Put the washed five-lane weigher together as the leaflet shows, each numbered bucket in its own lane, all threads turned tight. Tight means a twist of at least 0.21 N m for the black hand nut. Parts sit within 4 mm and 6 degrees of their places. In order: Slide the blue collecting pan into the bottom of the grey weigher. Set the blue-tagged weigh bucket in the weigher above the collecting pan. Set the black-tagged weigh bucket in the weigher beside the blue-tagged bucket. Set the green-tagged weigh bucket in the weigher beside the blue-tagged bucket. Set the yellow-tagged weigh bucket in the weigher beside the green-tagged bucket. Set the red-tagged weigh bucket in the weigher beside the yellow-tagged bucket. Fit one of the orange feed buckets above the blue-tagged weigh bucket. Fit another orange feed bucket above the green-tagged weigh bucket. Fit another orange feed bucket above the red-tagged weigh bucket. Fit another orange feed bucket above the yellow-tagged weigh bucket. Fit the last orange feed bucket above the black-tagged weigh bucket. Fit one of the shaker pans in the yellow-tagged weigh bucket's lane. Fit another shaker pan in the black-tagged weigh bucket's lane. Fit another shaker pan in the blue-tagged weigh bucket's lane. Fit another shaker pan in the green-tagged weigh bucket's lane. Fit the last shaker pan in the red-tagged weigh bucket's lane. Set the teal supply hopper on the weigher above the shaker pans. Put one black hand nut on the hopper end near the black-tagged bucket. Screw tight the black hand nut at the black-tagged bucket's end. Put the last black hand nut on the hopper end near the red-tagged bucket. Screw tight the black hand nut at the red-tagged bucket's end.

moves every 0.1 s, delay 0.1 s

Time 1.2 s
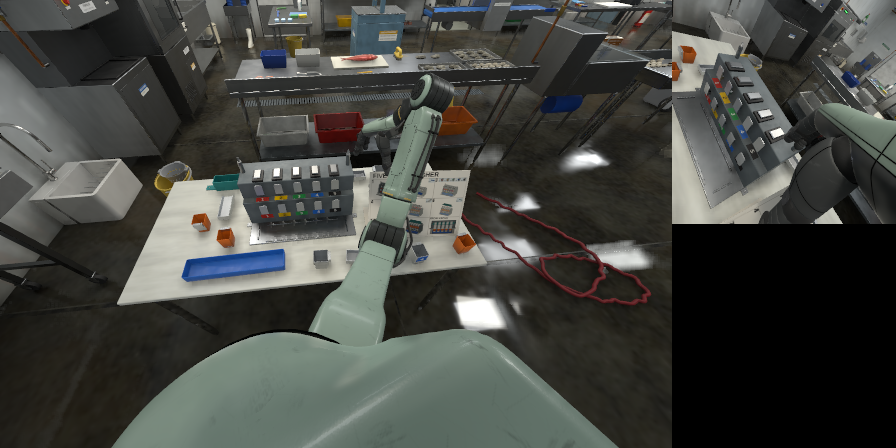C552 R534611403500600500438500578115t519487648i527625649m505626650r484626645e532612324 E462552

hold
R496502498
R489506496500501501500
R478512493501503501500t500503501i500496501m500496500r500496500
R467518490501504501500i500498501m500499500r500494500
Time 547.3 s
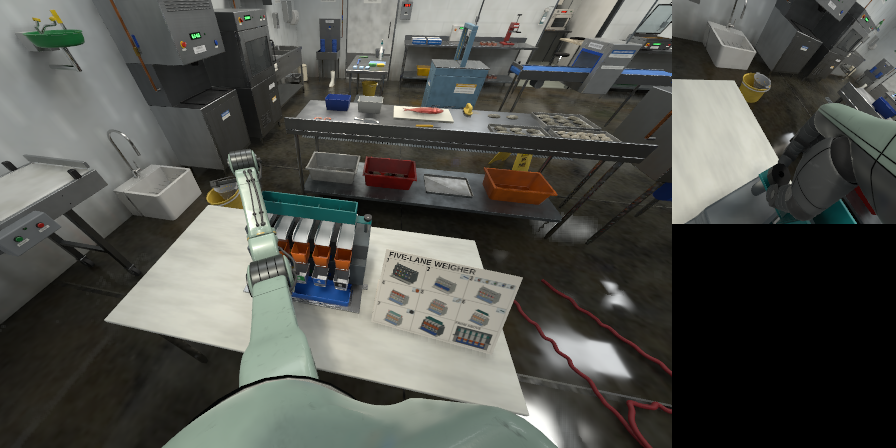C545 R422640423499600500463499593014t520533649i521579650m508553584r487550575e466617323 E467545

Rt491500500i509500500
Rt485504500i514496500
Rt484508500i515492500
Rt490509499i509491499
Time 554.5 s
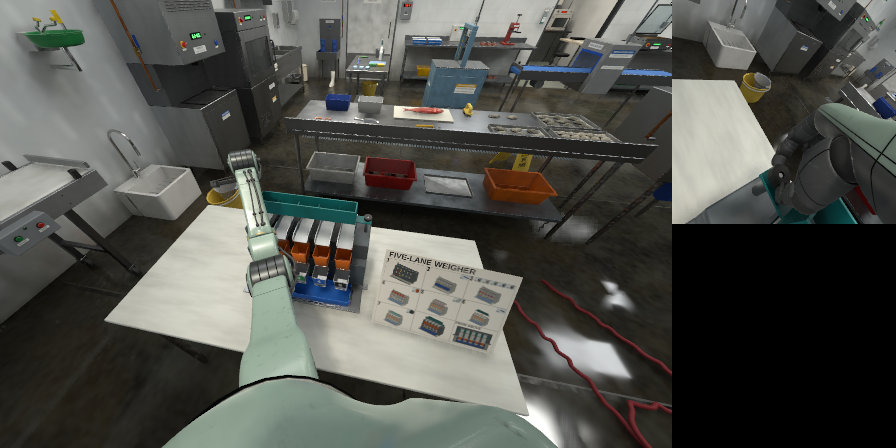C545 R422641423499600500463499593007t510538648i529574650m508553584r487550575e466617323 E467545

Rt513513496i495488496
Rt511514496i496487496
Rt504499500i496502500
Rt502497500i498505500
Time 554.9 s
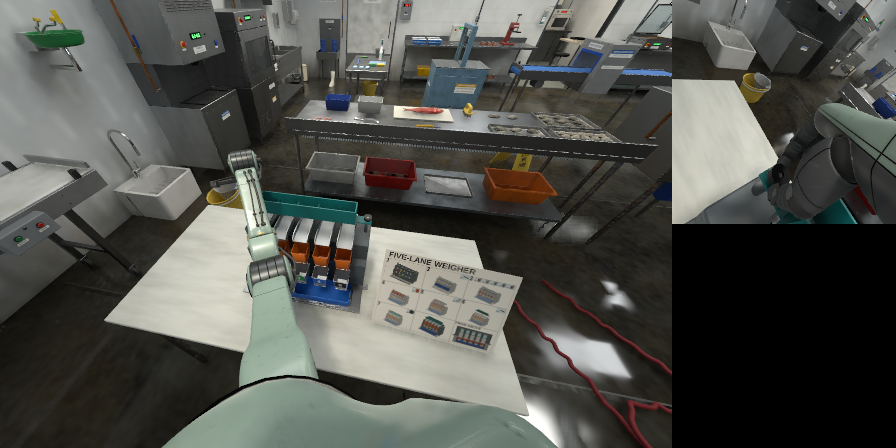C545 R422641423499600501463499593011t519534649i521576650m508553584r487550575e466617323 E467545

Rt500496499i500505500
Rt495498500i505503500
Rt488501500i512499500
R500500500t484506500i516494500
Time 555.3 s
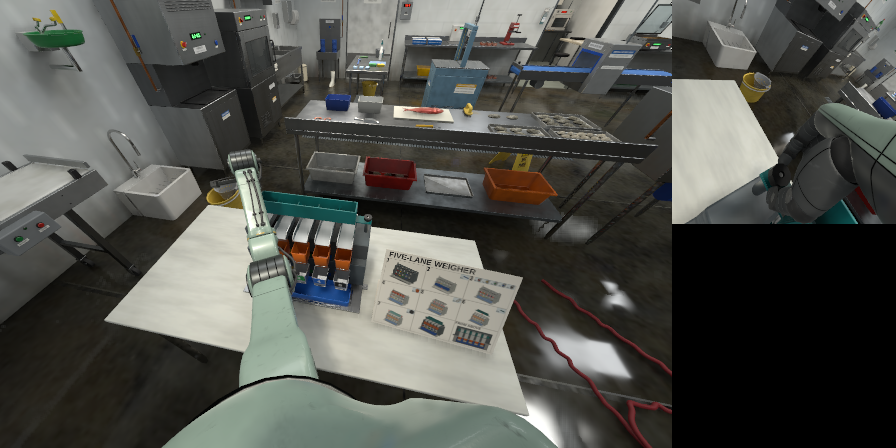C545 R422641423499600500463499593018t517531648i524581650m508553584r487550575e466617323 E467545

Rt486509500i514492500
Rt494510499i506491499
Rt503512499i497489498
Rt510514498i493486496
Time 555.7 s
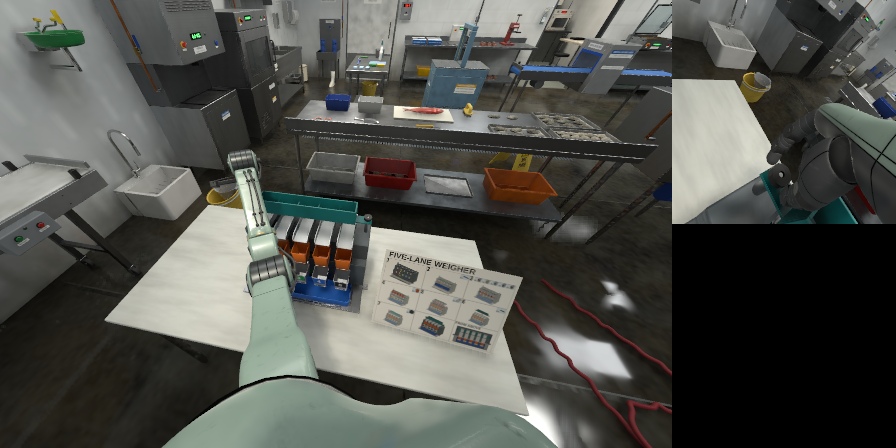C545 R422641423499600500463499593003t502540648i539572650m508553584r487550575e466617323 E467545

Rt512509500i493489497
Rt512508499i494490497
Ri494491497
Rt513508498i494491496
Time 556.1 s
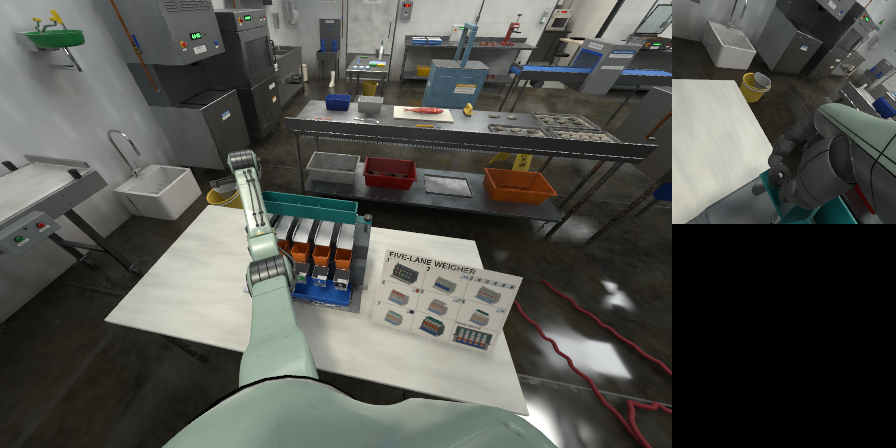C545 R422641423499600500463499593002t505541648i535571650m508553584r487550575e466617323 E467545

Rt514509497i493490495
Rt514510497i492490496
Rt514511496i492489495
Rt514512496i494488496
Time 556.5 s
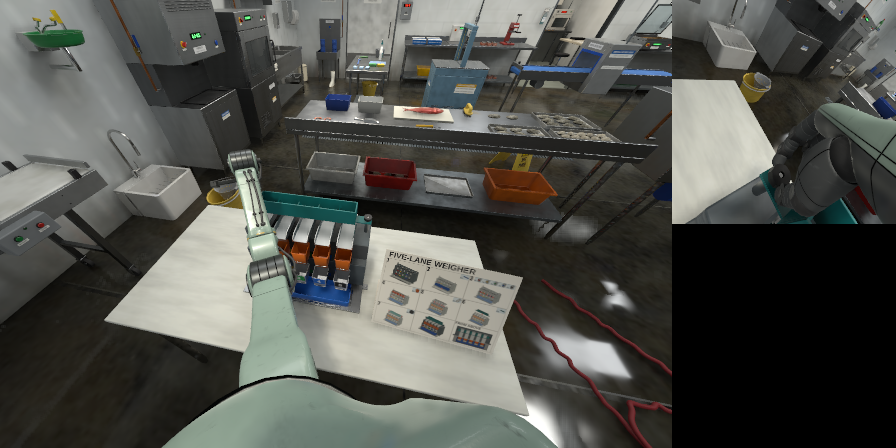C545 R422641423499600500463499593010t512536648i527576650m508553584r487550575e466617323 E467545

Rt513514496i496487496
Rt506500500i497500500
Rt503498500i498503500
Rt501496499i499504499
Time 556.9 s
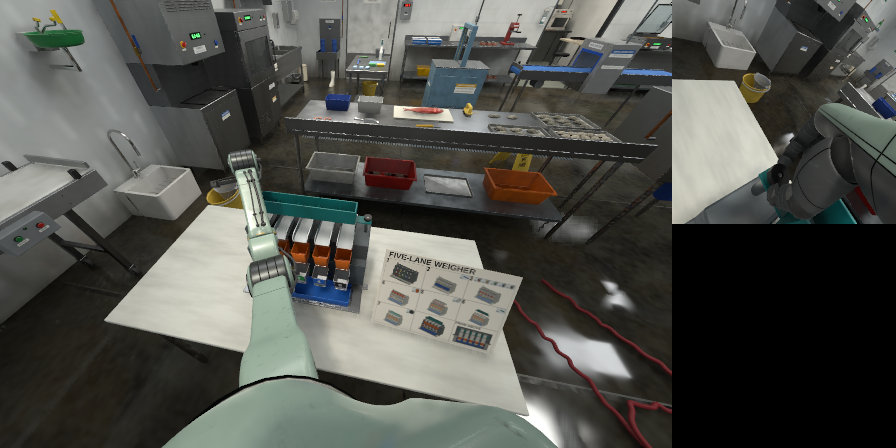C545 R422641423499600501463499593013t519533649i521578650m508553584r487550575e466618323 E467545

Rt498497499i502503499
Rt492500500i509500500
Rt485505500i515496500
Rt484509500i516492500
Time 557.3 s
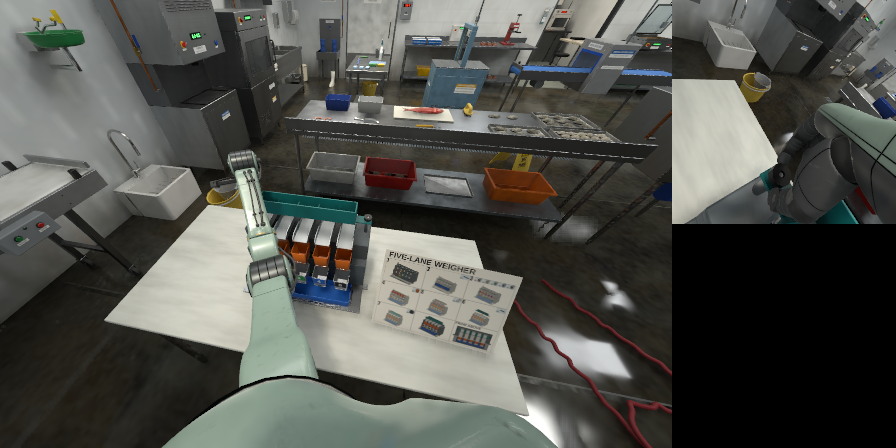C545 R422641423499600500463499593017t514531648i527581650m508553584r487550575e466617323 E467545

Rt490510500i509491500
Rt499511499i500490499
Rt508513499i494487497
Rt511513498i492486496
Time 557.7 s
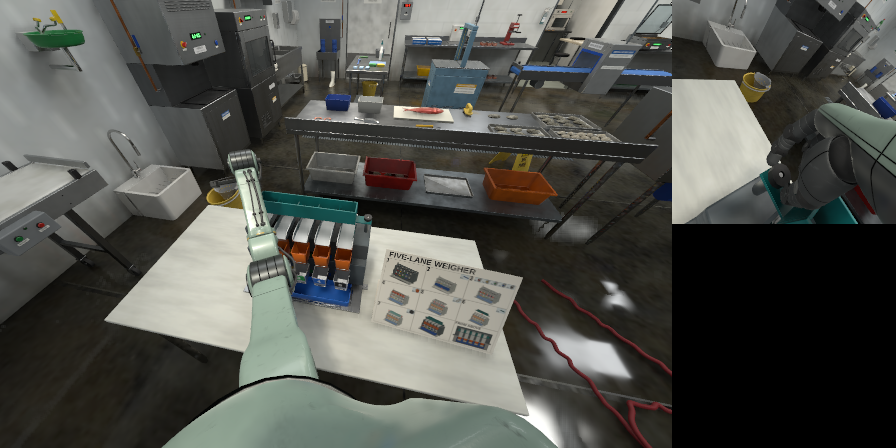C545 R422641423499600500463500593001t503542648i538571650m508553584r487550575e466617323 E467545

Rt512508500i494490497
Rt513508499i494491497
Rt513508498i494490496
Rt513509497i493490495
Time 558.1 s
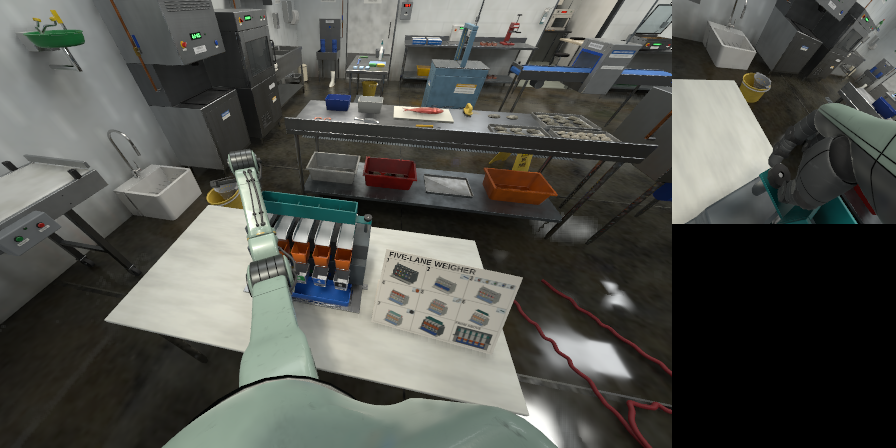C545 R422640423499600500463499593003t506540649i535572651m508553584r487550575e466617323 E467545

Rt513510496i493490495
Rt513511496i492489495
Rt513512496i493488496
Rt512513496i495487496
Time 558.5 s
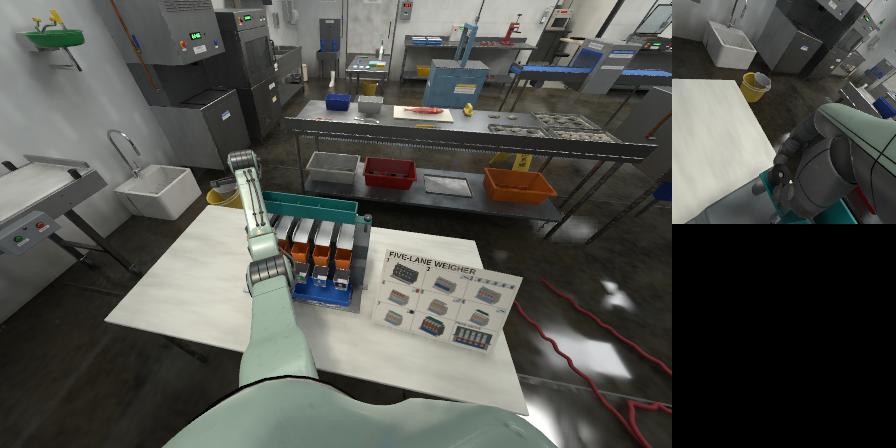C545 R422641423499600500463500593009t514536648i526576650m508553584r487550575e466617323 E467545

Ri498487496
Rt503498500i498502500
Rt502496500i499505500
Rt500496500i500505500
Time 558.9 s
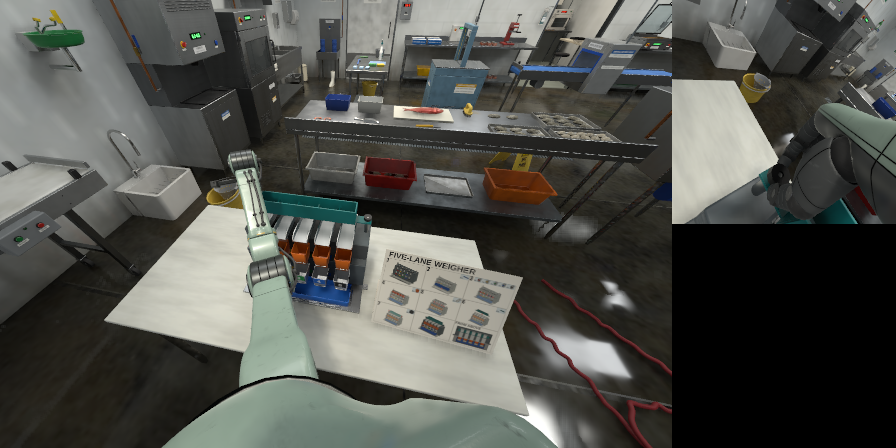C545 R422641423499600501463499593013t519534648i521577650m508553584r487550575e466618323 E467545

Rt494498500i506502500
Rt487502500i513498500
Rt483507500i516493500
Rt487509500i512491500
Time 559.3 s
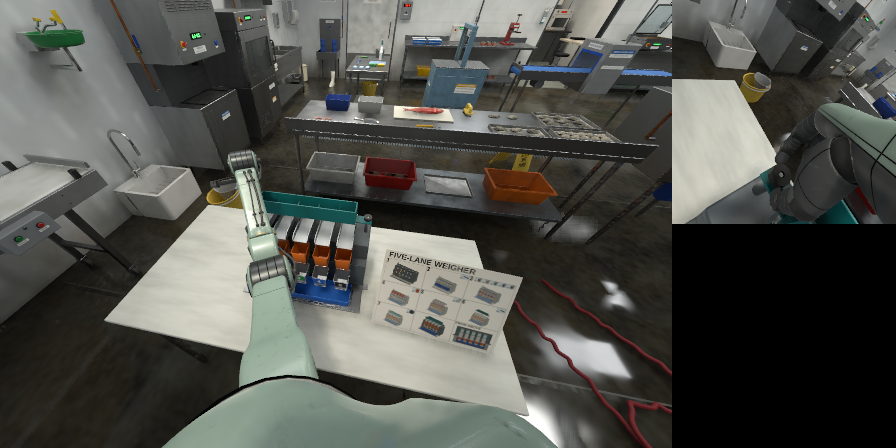C545 R422641423499600500463499593015t511532649i531580650m508553584r487550575e466617323 E467545

Rt496510499i504491499
Rt505512499i496488498
Rt510514498i492487496
Rt512508499i494490497
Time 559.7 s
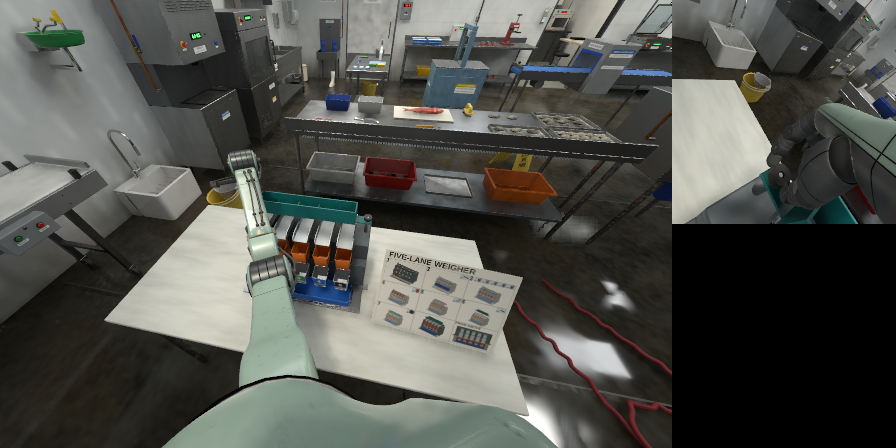C545 R422641423499600500463499593000t504543648i537569650m508553584r487550575e466617323 E467545

Ri494491497
Rt512507499
Rt512508498i493491496
Rt513509497i493491495
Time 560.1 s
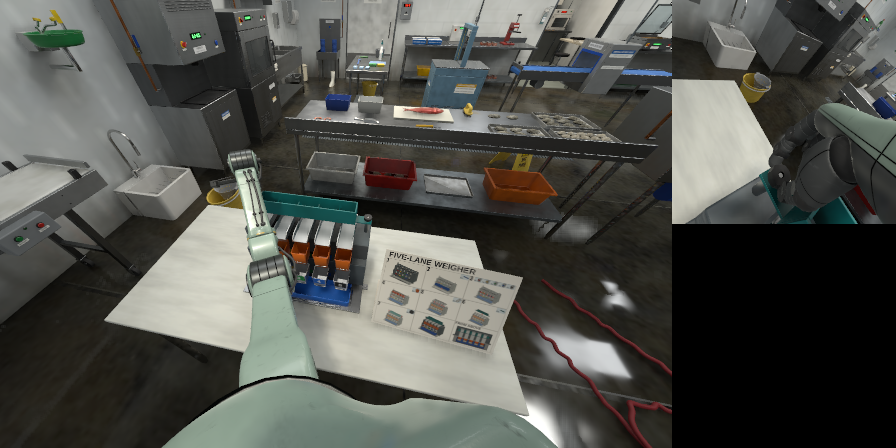C545 R422641423499600500463499593003t507540648i534571650m508553584r487550575e466617323 E467545

Rt514510496i492491495
Rt514511497i493489496
Rt514512496i494488496
Rt513513496
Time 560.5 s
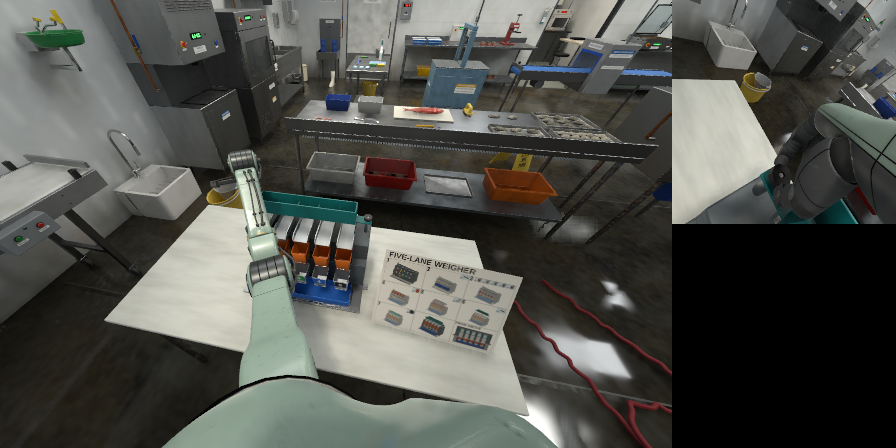C545 R422641423499600500463499593009t513536648i525576650m508553584r487550575e467617323 E467545

Rt507499500i497501500
Rt505496500i498504500
Rt504496500i499506500
Rt498497500i503503500
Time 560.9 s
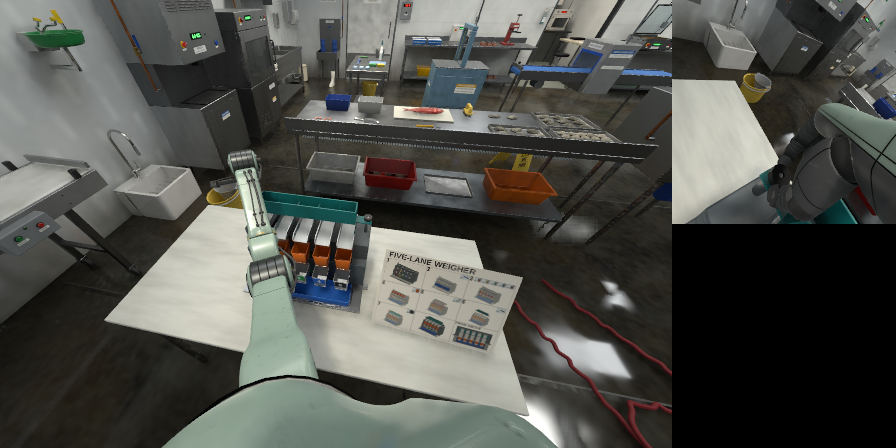C545 R422641423499600500463499593014t519533648i521579650m508553584r487550575e467617323 E467545

R500501500t490501500i510500500
Rt484505500i515495500
Rt484509500i514492500
Rt491510499i507491499
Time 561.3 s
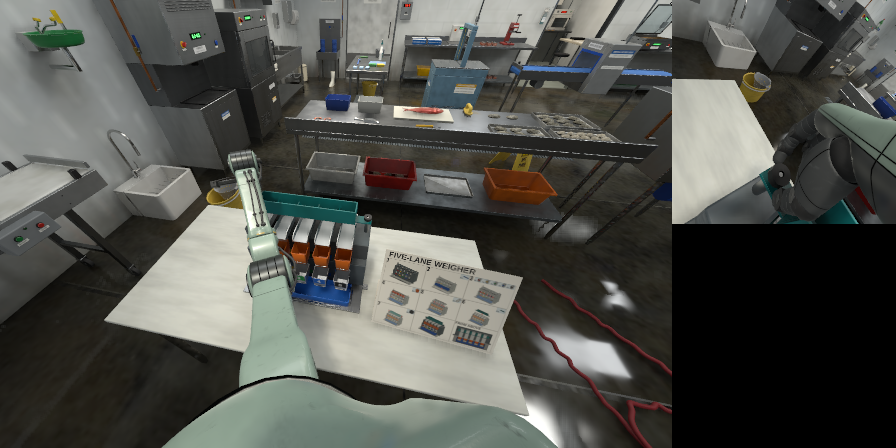C545 R422641423499600500463499593014t508533649i534578650m508553584r487550575e467618323 E467545

Rt501512499i499489498
Rt509513499i494487497
Rt511513498i493487496
Rt511507499i494490497
